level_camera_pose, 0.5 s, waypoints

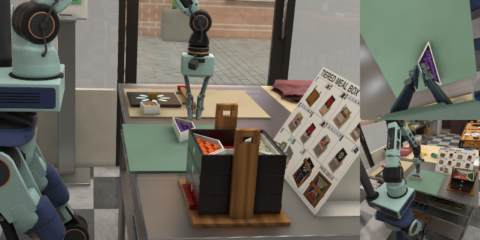R 69 494 1770, 0 100 0, -100 0 -8, 11. Base. Camera 578, 1 28 96, 100 -5 0
R517623692500600500400500492011 B500500500

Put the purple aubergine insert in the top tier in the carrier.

R518625697500600500401500486011
